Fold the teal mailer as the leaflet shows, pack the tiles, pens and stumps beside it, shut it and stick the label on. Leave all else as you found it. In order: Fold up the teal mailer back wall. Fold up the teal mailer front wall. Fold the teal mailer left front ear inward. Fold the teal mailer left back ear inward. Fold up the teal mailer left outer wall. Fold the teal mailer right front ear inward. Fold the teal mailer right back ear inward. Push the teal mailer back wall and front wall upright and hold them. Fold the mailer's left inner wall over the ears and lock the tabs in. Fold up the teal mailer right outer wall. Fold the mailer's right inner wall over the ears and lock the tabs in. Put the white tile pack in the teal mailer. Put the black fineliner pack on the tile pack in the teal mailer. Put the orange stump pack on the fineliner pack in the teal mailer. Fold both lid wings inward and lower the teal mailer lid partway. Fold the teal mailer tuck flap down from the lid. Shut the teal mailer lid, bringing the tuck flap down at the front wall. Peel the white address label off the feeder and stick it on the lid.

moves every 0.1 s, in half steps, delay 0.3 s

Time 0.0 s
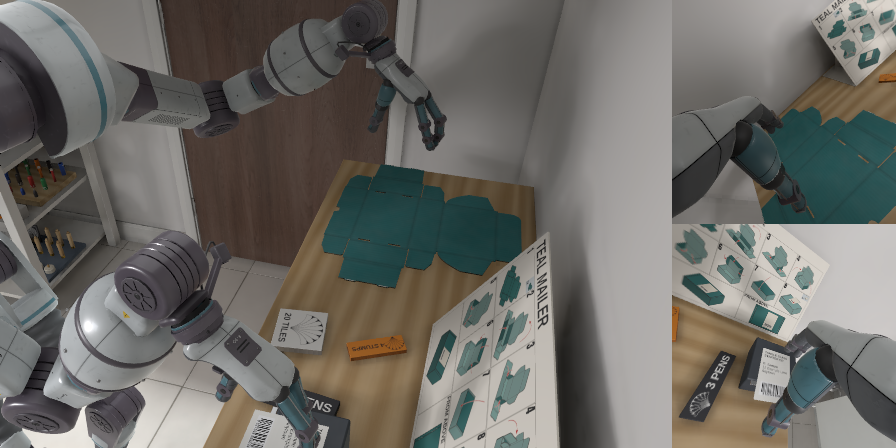C537 R473665358500600499586499449119t521486652i530630654m506630655e378695390 L534642520500600500414500551119t521513652i530370654m506370654e422648560

hold
R500492500e501492508 L500492500
R501474498e503474520 L500476500e501484498
R503454500500500497500e505452528 L500456500500500497500e502468497
R503442500e504442529 L500444500e504458498
R500442500e503440527 L500444500e504452498
R499450502e499440526 L500450500e503452500
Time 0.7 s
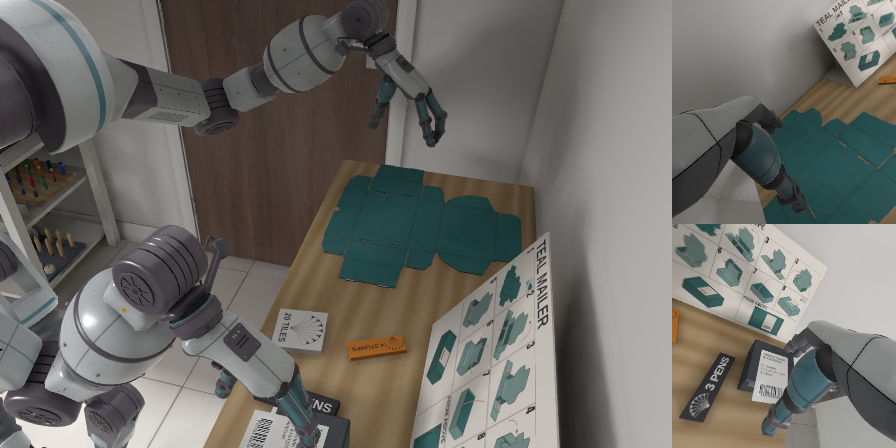C537 R474660357501600499586498449119t521486652i530630654m506630655e379690393 L535637521501600500414501551119t521513652i530370654m506370654e422644559

R499468502499500502500e486446527 L500466500e497458498
R497490500500500503500e476458527 L500486500500500503500e492470497
R497506500e482480519 L500502500
Re493498510 L500506500
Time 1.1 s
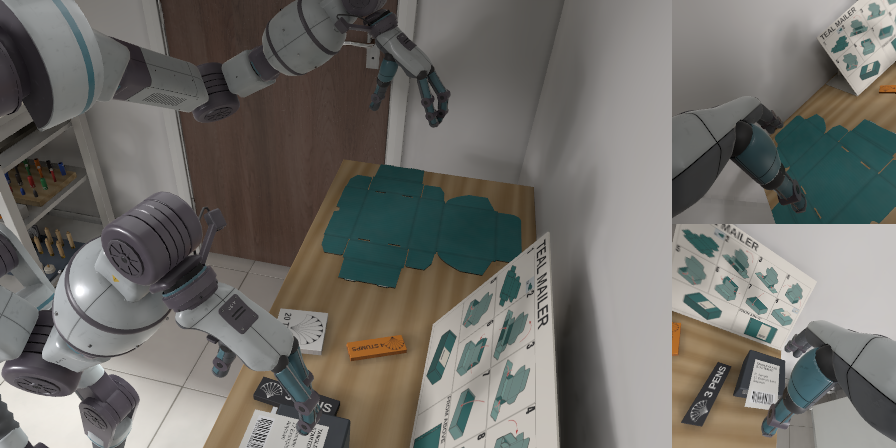C537 R474649357502600499586498449119t521486652i530630654m506630655e379678398 L535627521501600500414501551119t521513652i530370654m506370654e422635559

hold
hold
hold
hold
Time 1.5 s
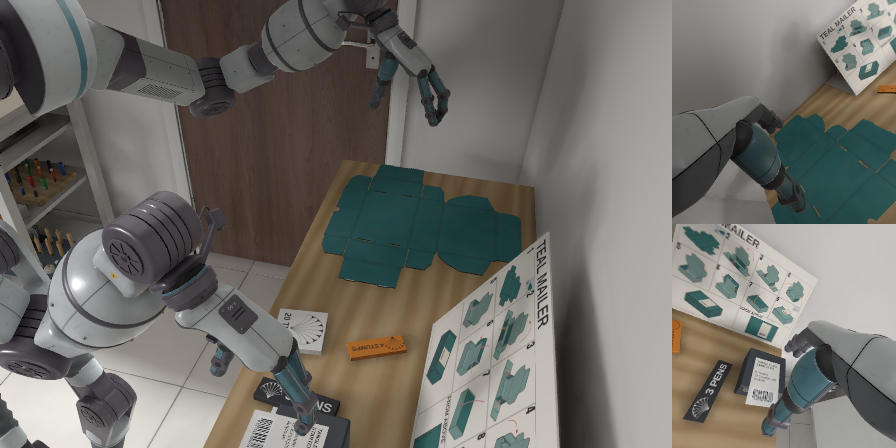C537 R473651357500600500586500449119t521486652i530630654m506630655e376675401 L534628521500600500414500551119t521513652i530370654m506370654e422633559

L500500497
L501500496 B499501500
L502500494 B499502501
L502498494 B499503501
L501500491 B499503501
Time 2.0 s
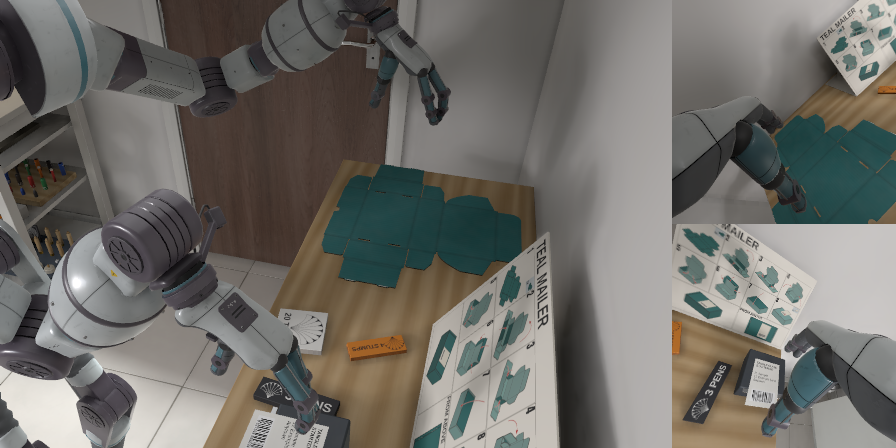C537 R473650358501600499586499449119t521486652i530630654m506630655e377675401 L534627520500600500414500551119t521513652i530370654m506370654e422633559

L502500487 B498503501
L502500484500502500500 B497504502
L502498484 B497505502
L502498484 B497505502
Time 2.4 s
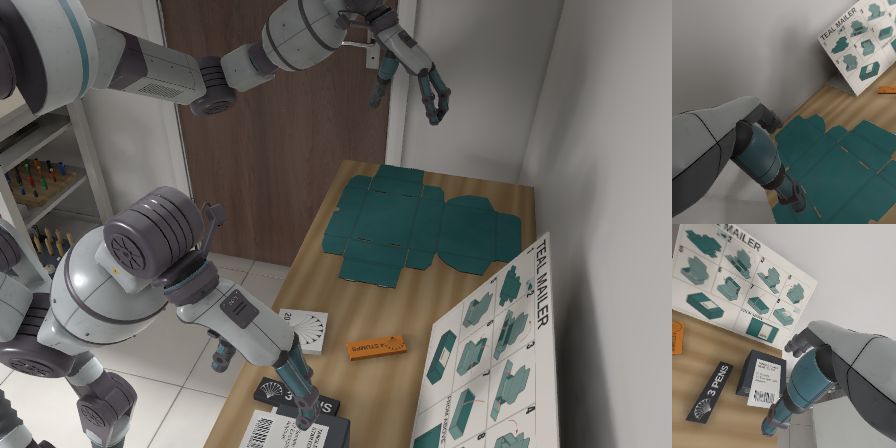C537 R474650359501600499586499450119t521486652i530630654m506630655e377675403 L535627520500600500414500550119t521513652i530370654m506370654e422633560

L503500482 B497506503
L503500478 B497506503
L505500476500502500500 B496507503
L504500474 B496507503
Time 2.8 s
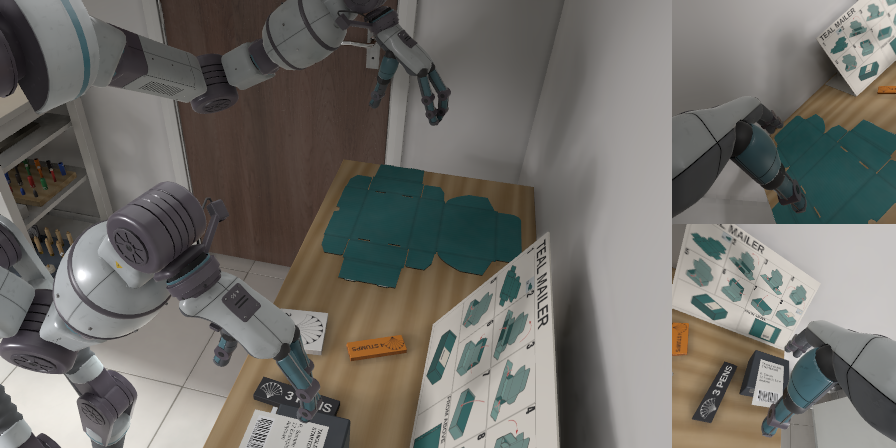C537 R474650362501600499587499450119t521486652i530630654m506630655e377675405 L534627520500600500414500551119t521513652i530370654m506370654e422632563

L503500472 B495508503
L503498472 B495508503
L505500469500502500500 B495509504
L506498468 B495510504
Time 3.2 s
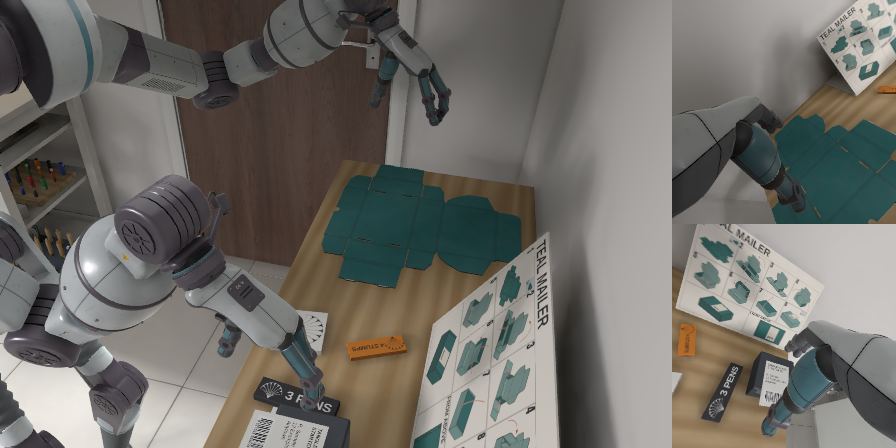C537 R475650367501600499587499451119t521486652i530630654m506630655e377675409 L534627520500600501414500551119t521513652i530370654m506370654e423631567

L506500465498502499500 B495510504
L505502466498502499500 B494510504
L505500464500502500500 B494511505
L504496461500502500500 B493511505
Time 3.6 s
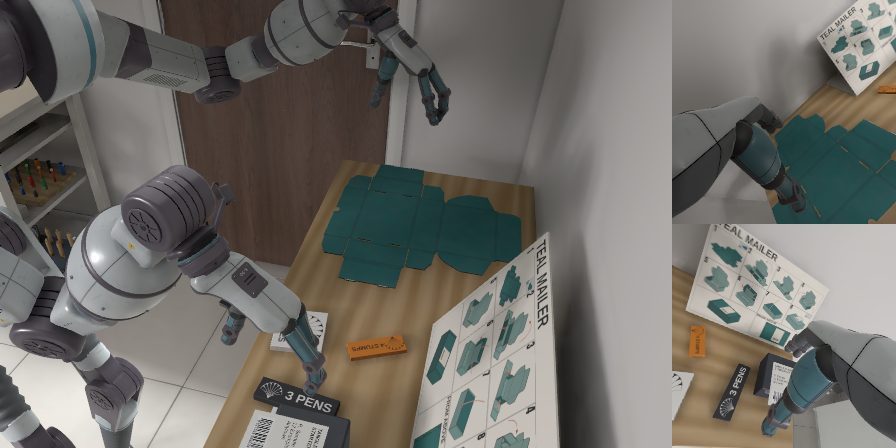C537 R475650372501600499588499452119t521486652i530630654m506630655e378675414 L535627520500600501414500550119t521513652i530370654m506370654e424630572

L506498459 B493512505
L506502459498502499500 B493512505
L506500459498504499500 B493513505
L506502456 B493513505
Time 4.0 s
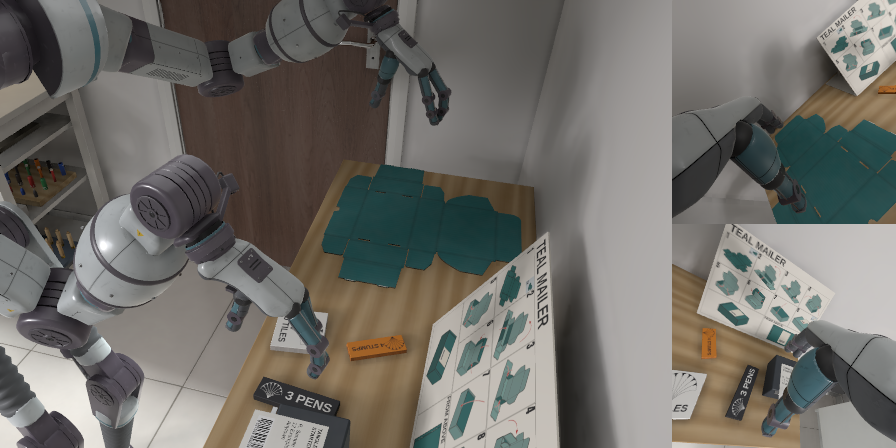C537 R476650380501600499588499453119t521486652i530630654m506630655e378675420 L534627520500600501414500551119t521513652i530370654m506370654e425628578

L507498452500502500500 B493513505
L507498452500502500500 B493513506
L507498452 B492514506
L508500452498502499500 B492514506
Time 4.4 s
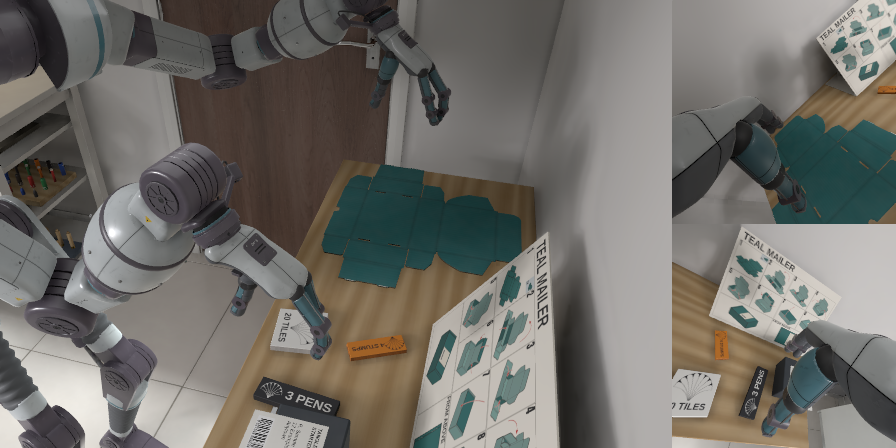C537 R477650387501600499589499454119t521486652i530630654m506630655e378675425 L534627520500600500414500551119t521513652i530370654m506370654e426626583

L508500452498504499500 B492514506
L506500451 B492515506
L506500448500502500500 B491515506
L508500447500502500500 B491515506
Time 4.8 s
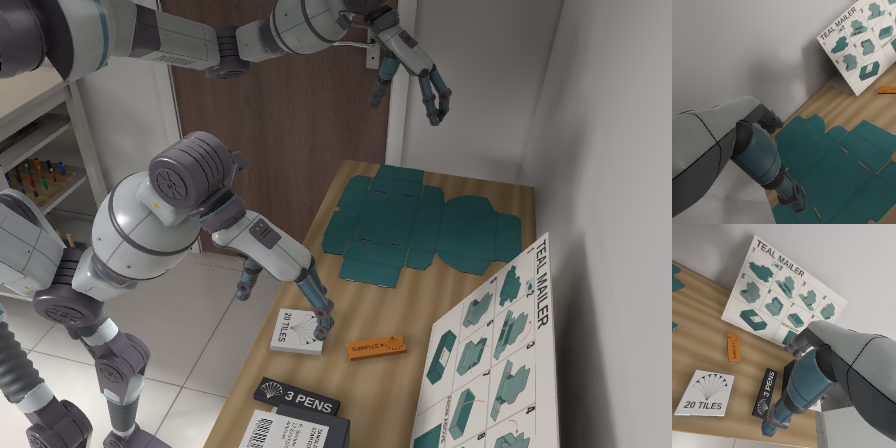C537 R478650397501600499590499456119t521486652i530630654m506630655e378675434 L535627520500600501414500551119t521513652i530370654m506370654e429622592

L507500445 B491515506
L507498446498504499500e527488486 B491516506
L507500446e529492485 B491516507
L509500447e530498481 B491516507
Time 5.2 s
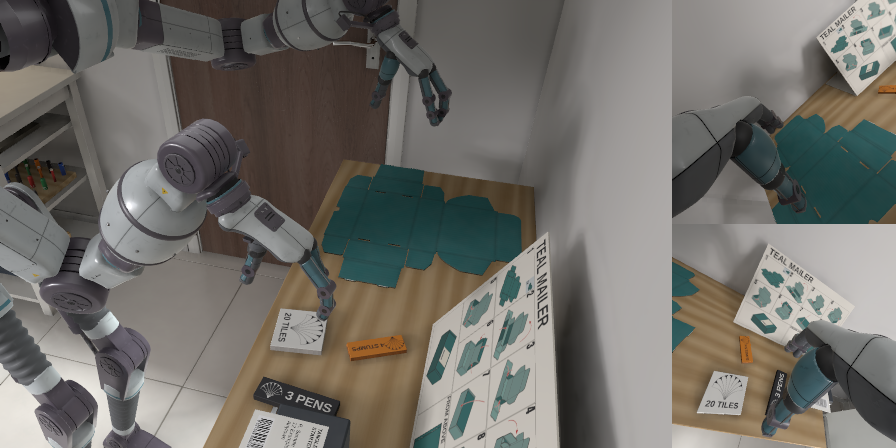C537 R478650406501600499591499457119t521486652i530630654m506630655e378675442 L534627520500600501414499551119t521513652i530370654m506370654e433619598

L508502446499502502500e532506475 B491516507
L508496446498504499500e532506472 B491516506
L507500444 B491516506
L508502443500502500500 B491516507
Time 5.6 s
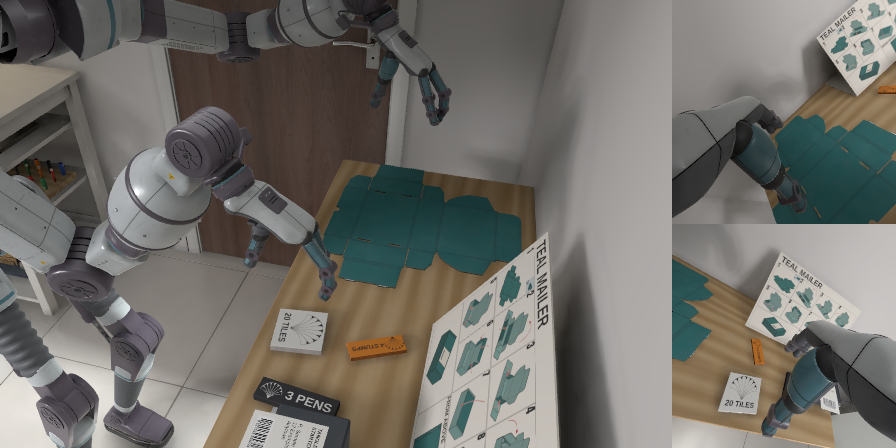C537 R478650417501600499591499459119t521486652i530630654m506630655e378675450 L534627520500600501414500550119t521513652i530370654m506370654e436618604

L508500443500504500500 B491516507
L509500446 B491516507
L508500444 B491516506
L506498443500502500500 B491516507
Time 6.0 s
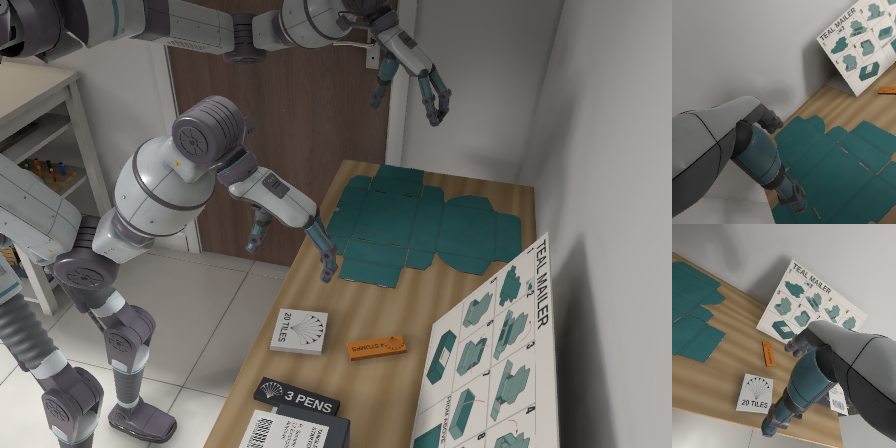C537 R479650427501600499592499461119t521486652i530630654m506630655e378675458 L534627520500600501414500550119t521513652i530370654m506370654e440621606

L507500443500504500500 B491516507
L508500445 B491516507
L509500447499502499500 B491516506
L508500446499504499500 B491516506
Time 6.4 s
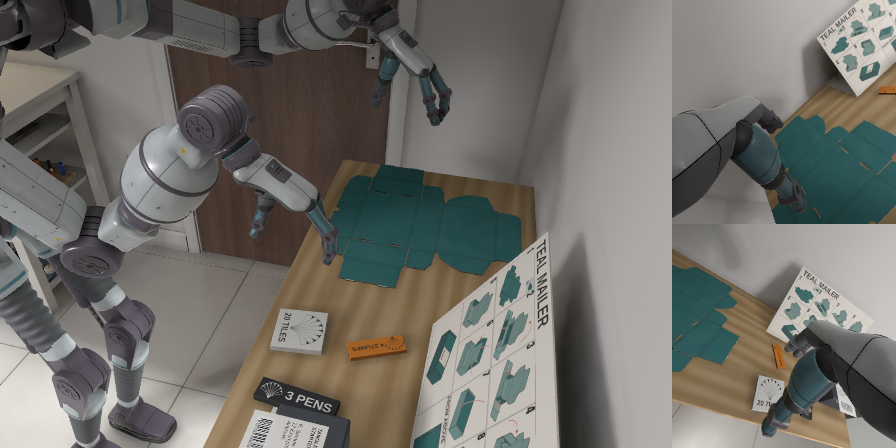C537 R479650436501600499593499463119t521486652i530630654m506630655e377675465 L534627520500600501414500550119t521513652i530370654m506370654e443624607

L506500445 B491516506
L505498446500502500500 B491515507
L505500446500502500500 B491515507
L507500448500502500500 B492515506
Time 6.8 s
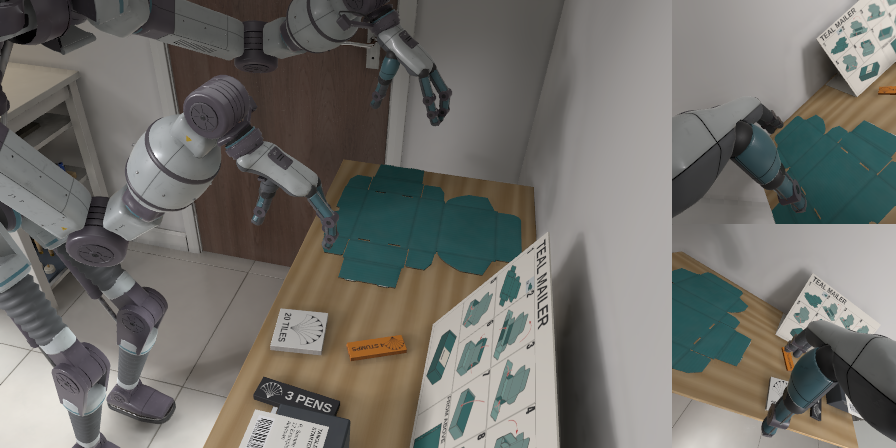C537 R479650447501600499593499464119t521486652i530630654m506630655e376675475 L535627520500600500414500551119t521513652i530370654m506370654e446627608

L507502448500504500500 B492515506
R500500500 L508500451 B492514506
L506500452 B492514506
L505498451500502500500 B492514506
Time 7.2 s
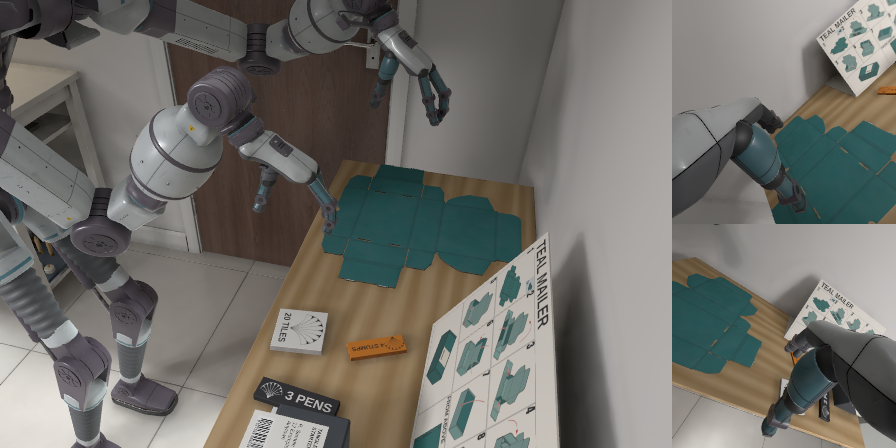C537 R478650457501600499594499466119t521486652i530630654m506630655e375675483 L534627519500600500414500551119t521513652i530370654m506370654e449629609

L507500452 B492514506
L507500455499502499500 B492513505
L506500456499502499500 B493513505
L506498456500504500500 B493513505
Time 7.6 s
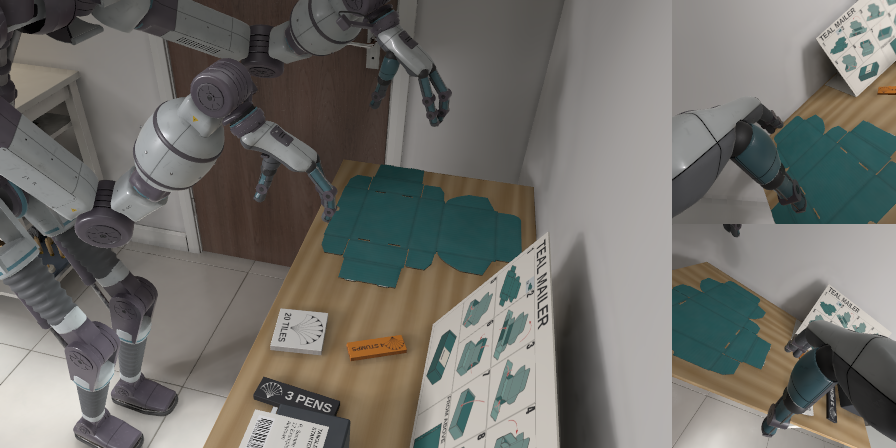C537 R478650466501600499595499468119t521486652i530630654m506630655e375675490 L534627519500600501414500551119t521513652i530370654m506370654e451630609

L506500456 B493513505
L506502459500502500500 B493512505
L505498461 B494511505
L503498462499502499500 B494511505
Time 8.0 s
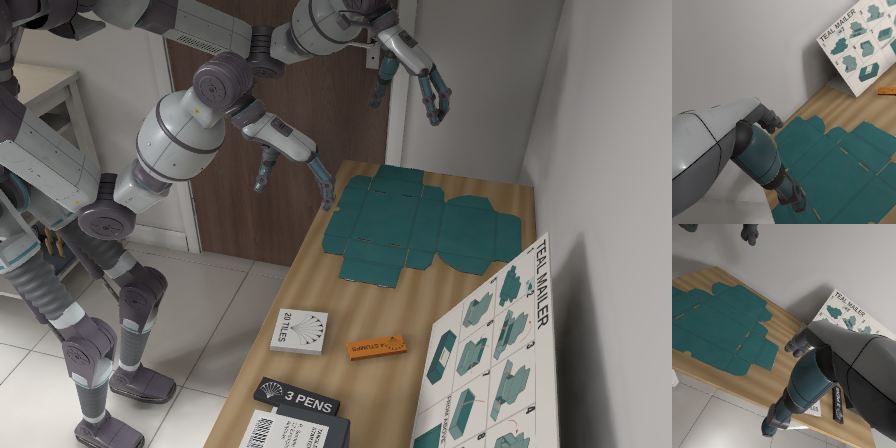C537 R477650474501600499595499469119t521486652i530630654m506630655e374675497 L534627519500600501414500551119t521513652i530370654m506370654e452630610

L503502462 B494511504
L506500465500502500500 B494510504
L506500468 B494509504
L505500469500502500500 B495509504
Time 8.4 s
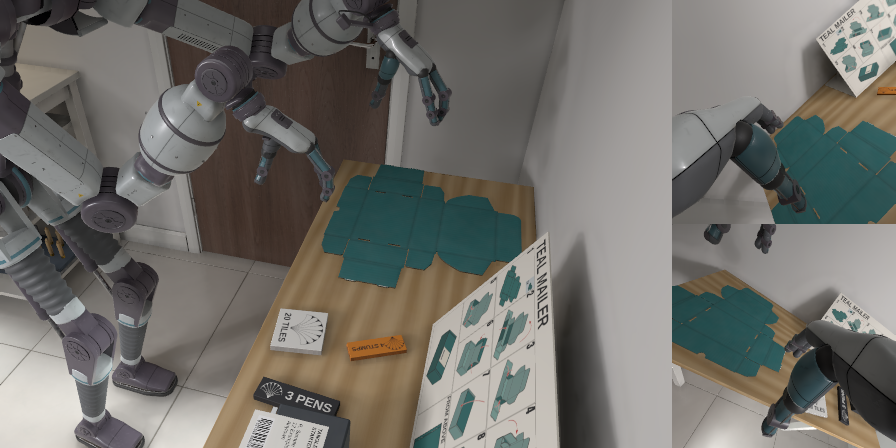C537 R477650481501600499596499471119t521486652i530630654m506630655e373675501 L534627519500600500414500551119t521513652i530370654m506370654e452630610

L502500469 B495509504
L505498472 B496508503
L505500475500502500500 B496508503
L502502475 B496507503
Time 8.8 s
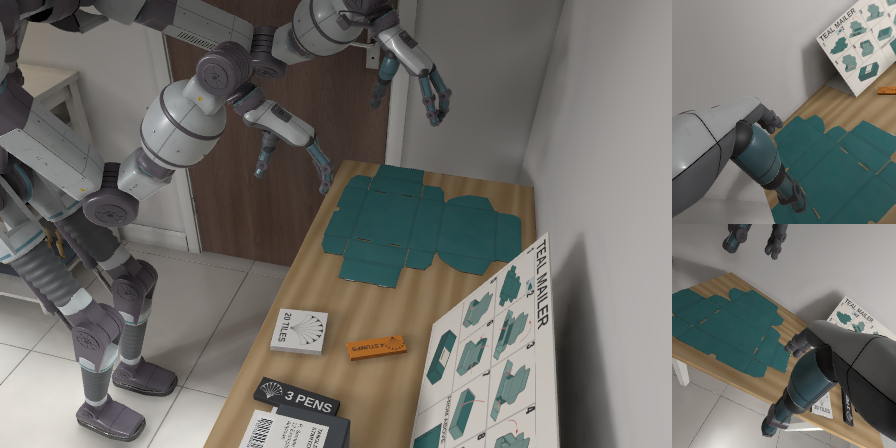C537 R476650488501600499596499472119t521486652i530630654m506630655e372675507 L534627519500600500414500551119t521513652i530370654m506370654e453630611

L503502476 B496507503
L503500479 B496506503
L503498482 B497505502
L501500483 B497505502
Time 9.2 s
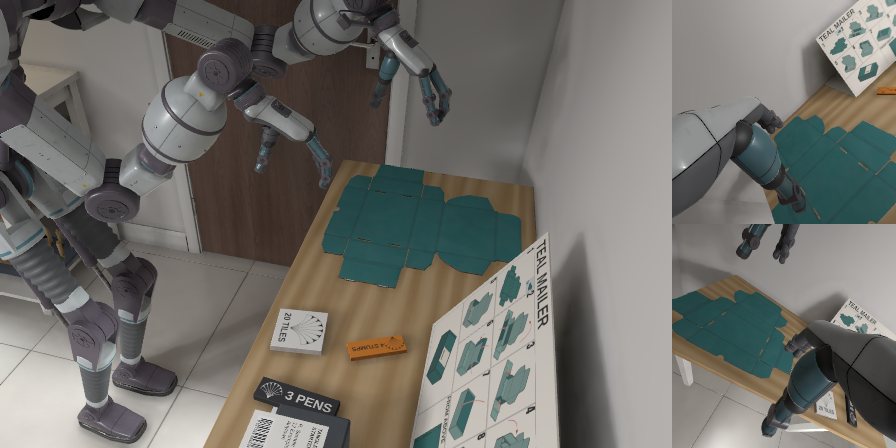C537 R476650492501600499596499472119t521486652i530630654m506630655e371675510 L534627519500600500414500551119t521513652i530370654m506370654e453630611

L501500483 B498504502
L502500487500502500500 B498504502
L502500490 B498503501
L501500492 B498503501
